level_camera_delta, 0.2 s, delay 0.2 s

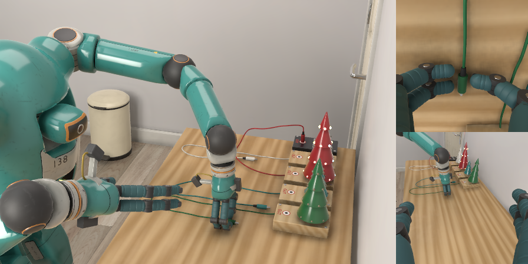R -95 522 814, 58 35 73, 81 -17 -57, 126, tips 0 -75 146, 12 74 147, -12 74 147. L 83 845 1165, 10 99 -3, 36 0 93, 18, tips 0 18 129, 12 -17 130, -12 -17 131. Base. Camera 846, 0 45 89, 100 -1 0

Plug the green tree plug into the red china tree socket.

R500500500 L500501500500500500489t500495500i500506500m500508500 B500500500
